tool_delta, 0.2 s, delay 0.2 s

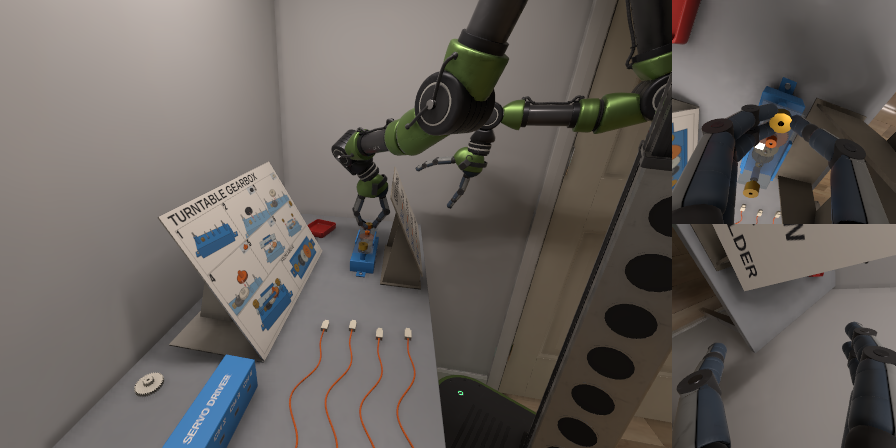R 312 261 921, -63 71 31, -63 -71 32, 126, tips 0 -75 146, 12 74 147, -12 74 147. L 106 363 854, -1 100 -1, 100 1 7, 12, tips 0 14 144, 12 -15 146, -12 -15 146. Base. Camera 443, 0 39 92, 100 -1 0

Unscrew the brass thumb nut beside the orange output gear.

R500500500500500500500t500500500 L501499498500500385488t500473485i500522490m500523490 B500500500
